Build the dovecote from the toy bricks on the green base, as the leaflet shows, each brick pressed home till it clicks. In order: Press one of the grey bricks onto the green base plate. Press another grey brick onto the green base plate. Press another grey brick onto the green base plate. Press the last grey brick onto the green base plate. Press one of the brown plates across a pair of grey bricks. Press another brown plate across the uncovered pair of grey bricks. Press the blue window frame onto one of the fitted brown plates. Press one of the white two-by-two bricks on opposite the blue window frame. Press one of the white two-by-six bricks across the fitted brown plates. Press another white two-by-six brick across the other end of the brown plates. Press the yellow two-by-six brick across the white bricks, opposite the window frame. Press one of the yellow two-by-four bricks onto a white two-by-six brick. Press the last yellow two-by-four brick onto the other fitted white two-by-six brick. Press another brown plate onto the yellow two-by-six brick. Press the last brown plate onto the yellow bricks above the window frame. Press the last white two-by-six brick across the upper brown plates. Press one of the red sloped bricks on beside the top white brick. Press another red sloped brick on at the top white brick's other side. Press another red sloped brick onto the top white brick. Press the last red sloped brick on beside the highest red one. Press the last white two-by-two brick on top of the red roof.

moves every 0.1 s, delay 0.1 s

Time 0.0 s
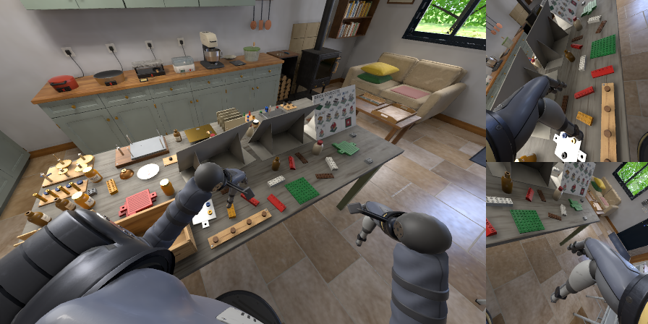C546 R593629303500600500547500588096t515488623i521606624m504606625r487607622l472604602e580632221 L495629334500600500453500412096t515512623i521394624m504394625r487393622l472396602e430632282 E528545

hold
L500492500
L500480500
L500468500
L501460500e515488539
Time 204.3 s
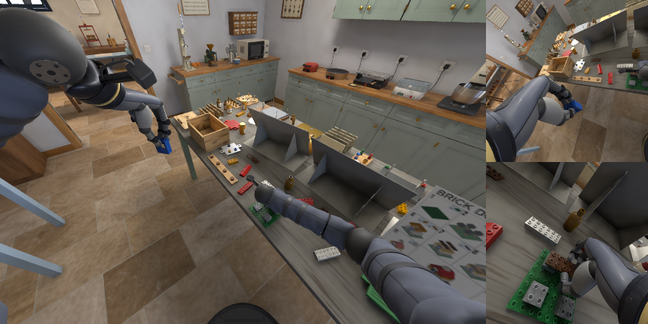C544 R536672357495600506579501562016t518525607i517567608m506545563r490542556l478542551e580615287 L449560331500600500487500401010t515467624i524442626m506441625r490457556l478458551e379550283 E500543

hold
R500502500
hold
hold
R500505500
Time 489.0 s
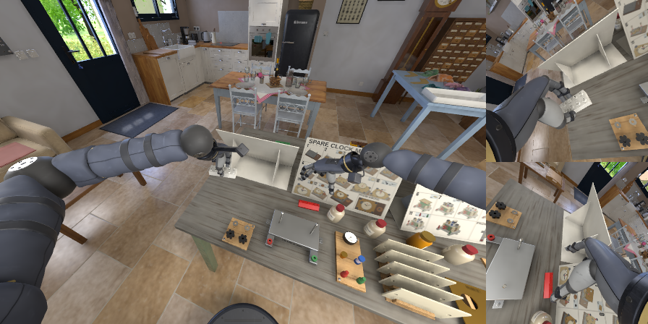C544 R573629350500600499422500562096t515488623i523601626m506606625r490540566l479539559e631559269 L480603348500600500483500402025t515472624i524432625m506432625r490457556l478458551e400565302 E500543

R517560516501481500500 L464450481500499501500
R516559514501481500500 L464450481500499501500
R513555512501482500500 L464451480499499500500
R509546508501487499500 L464451480499499500500
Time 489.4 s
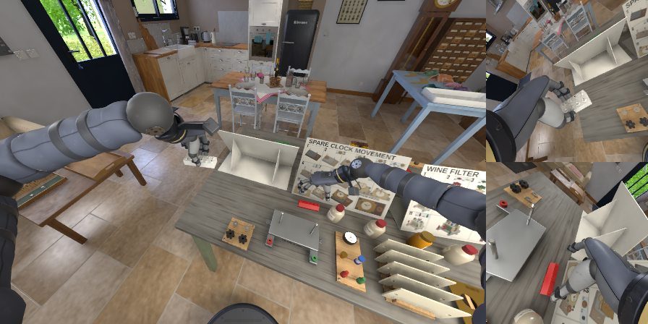C544 R580655357499600499407499538096t515488623i523601626m506606625r490540566l479539559e623573280 L465582340500600501484501401025t515473624i524432625m506432625r490457556l478458551e388555293 E500543

R505534504501492499500 L465452481
R502518501 L468457482499499500500
R501506500 L474465485
L485479491
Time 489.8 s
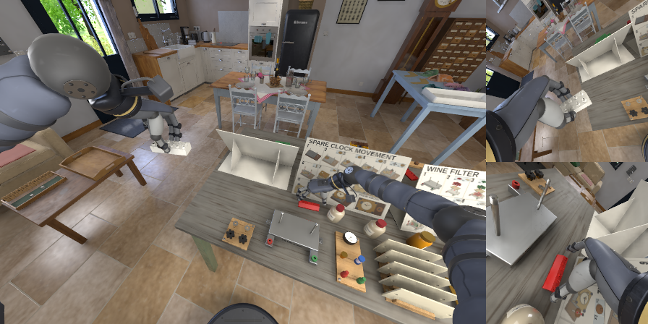C544 R581667358500600500404500528096t515488623i523601626m506606625r490540566l479539559e615584285 L451562331500600500486500401025t515473624i524432625m506432625r490457556l478458551e378547281 E500543

hold
hold
hold
L500500500500499501500
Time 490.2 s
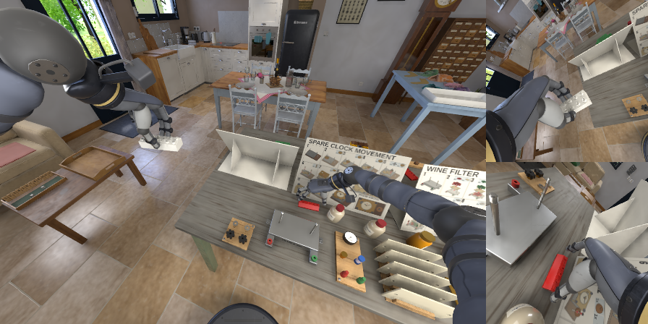C544 R581667358500600500404500528096t515488623i523601626m506606625r490540566l479539559e615584285 L449560330500600500486500401025t515473624i524432625m506432625r490457556l478458551e378546280 E500543

hold
R500499500 L500499499500500500500
R500499500
R500499500
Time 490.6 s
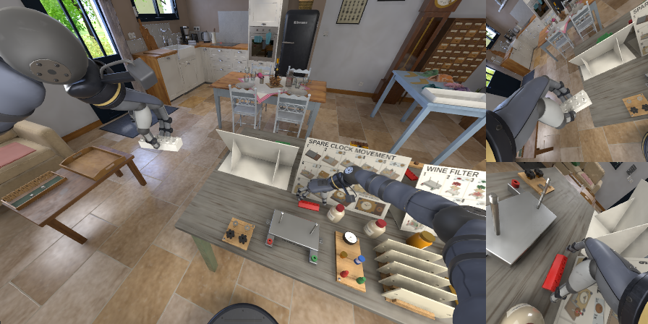C544 R582667359500600500404500528096t515488623i523601626m506606625r490540566l479539559e615584285 L449560330500600500486500401025t515473624i524432625m506432625r490457556l478458551e378546281 E500543

hold
hold
R500510499500499500500
R499521499e490509506
R499525500
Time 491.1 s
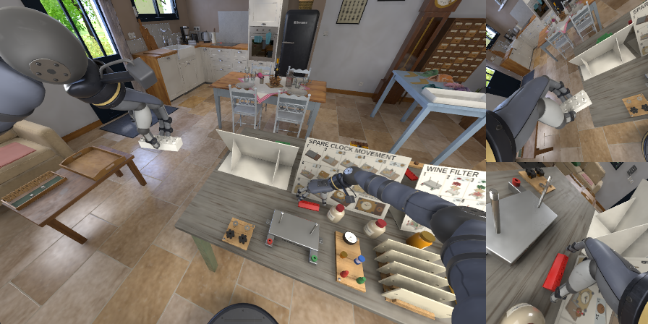C544 R582669358500600500404500528096t515488623i523601626m506606625r490540566l479539559e614584286 L449560330500600500486500401025t515473624i524432625m506432625r490457556l478458551e378546281 E500543

R499520501t500504501i500499500m500496500
R499513499t500505501i500498500m500495500
R500505499m500495500
Ri500505499m500495500
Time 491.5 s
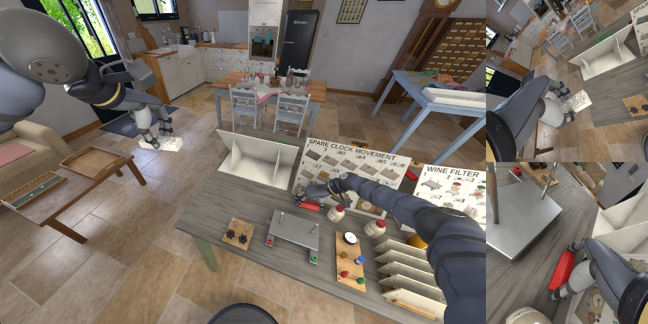C544 R581676358500600500404500528096t515489623i523599626m506602625r490540566l479539559e610589287 L449560330500600499486499401025t515473624i524432625m506432625r490457556l478458551e378546280 E500543

Rt500503501m500495500
Rm500495500
Rt500510502i500499500m500497500
Rt500525503i500492502m500490500r500500498l500500498
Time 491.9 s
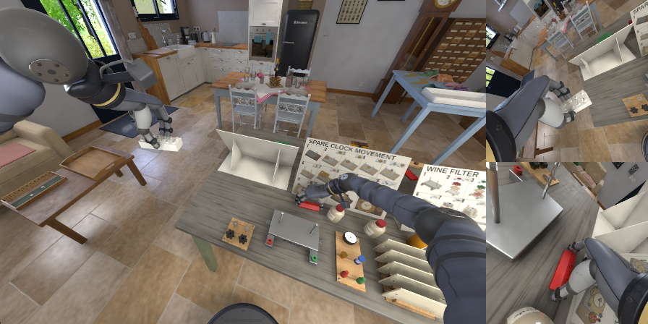C544 R581677358500600500404500528096t515490623i523602626m506599625r490540566l479539559e610589287 L449560330500600499486499401025t515473624i524432625m506432625r490457556l478458551e378546280 E500543

Rt501539502i500486503m500483500r500500497
Rt501542500i499483503m500480499r500500497l501500497
R500498500r500500497
R499485500500502500500t501540500r500500497l501501498
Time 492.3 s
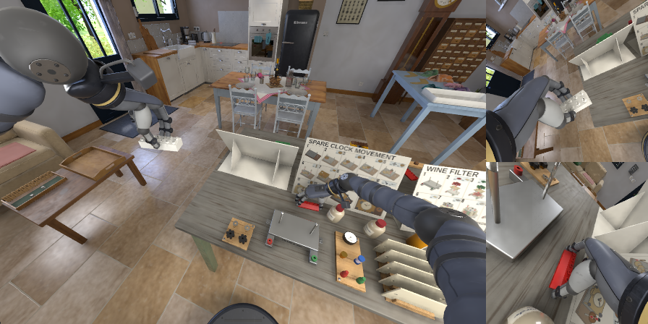C544 R581677358500600500404500528091t515494624i524600626m506599625r490540563l479539556e610589288 L449560330500600500486499401025t515473624i524432625m506432625r490457556l478458551e378546281 E500543

R499469499500505499500m500479499r500500497l500500498
R497454497500510499500r500500497l500500498
R493445493500514500500e530463482
R490440490500516501500r500501497l500501498e529458478
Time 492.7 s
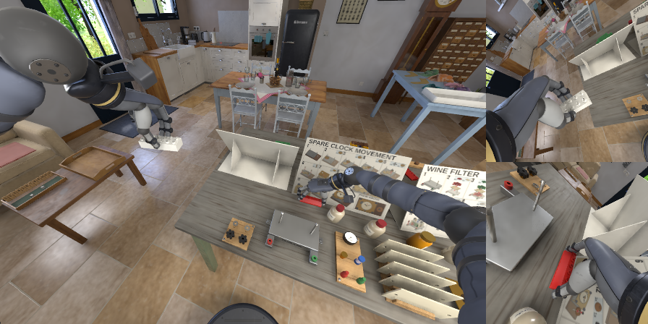C544 R580659357501600500408501540090t515494624i524600626m506599625r490540559l479540554e621577281 L449560330500600499486499401025t515473624i524432625m506432625r490457556l478458551e378546280 E500543

R488440487499517501500 Le499497498
R485440486499517501500
R484440486499517500500r500501499l500501499
R484441485499518500500
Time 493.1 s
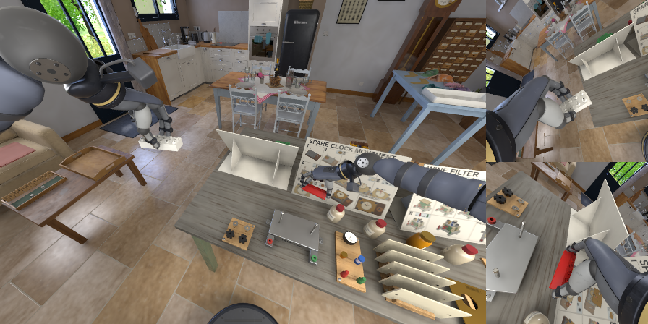C544 R575636352500600500419500559090t515494624i524600626m506599625r490541557l479541552e628564274 L449560330500600499486499401025t515473624i524432625m506432625r490457556l478458551e378545280 E500543

R484441485500518501500
R483441484500517501500r499501499
R482441484499517500500
R482442484499518500500
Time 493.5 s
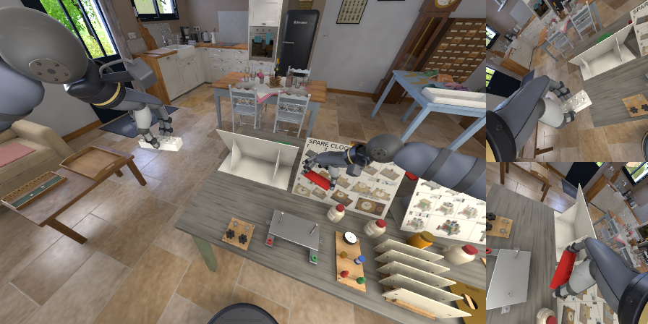C544 R567608345500600501439500580090t515494624i524600626m506599625r490542556l478542551e633554265 L449560330500600499486499401025t515473624i524432625m506432625r490457556l478458551e378545280 E500543

R482442484499518500500e499479499
R482442483499517501500
R481442483499517501500
R481443482499517500500
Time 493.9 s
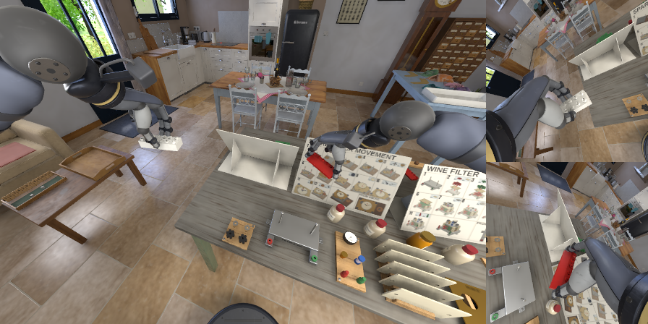C544 R559582337500600501462499593090t515494624i524600626m506599625r490542556l478542551e632545265 L449559330500600499486499401025t515473624i524432625m506432625r490457556l478458551e378545280 E500543

R481445483499517500500
R483451485499515500500e486470514
R485459487499512500500e486471511
R491476492499507500500
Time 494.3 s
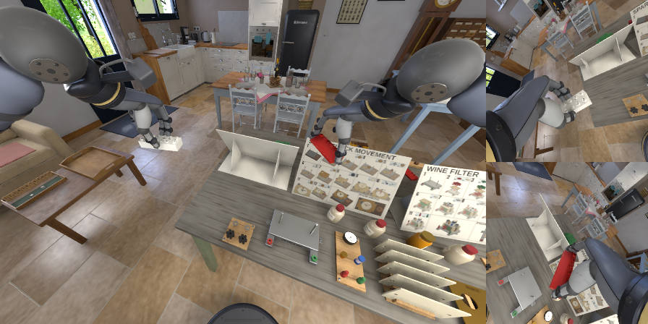C544 R553562331500600501484499599090t515494624i524600626m506599625r490542556l478542551e627534270 L449560330500600499486499401025t515473624i524432625m506432625r490457556l478458551e378545280 E500543

R497492497
hold
hold
hold
